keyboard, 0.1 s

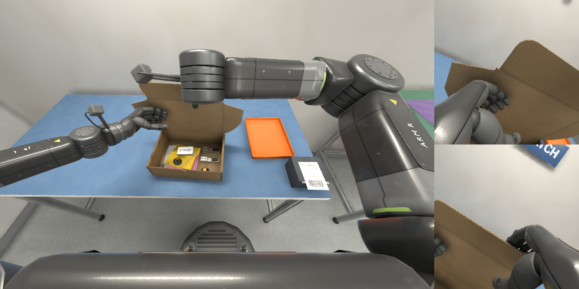R -64 264 382, -14 93 34, 1 -34 94, 51, tips 15 14 125, 21 81 126, 4 80 126, -12 80 121, -27 82 109. L -194 374 392, 90 36 23, 24 0 -97, 50, tips 15 -14 124, 21 -79 125, 4 -79 125, -13 -80 122, -28 -82 110. Base. Head 0 52. Camera 1392, 0 80 60, 100 0 0

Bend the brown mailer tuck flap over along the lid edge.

R> f2 s1 x3 ring 0 0 1
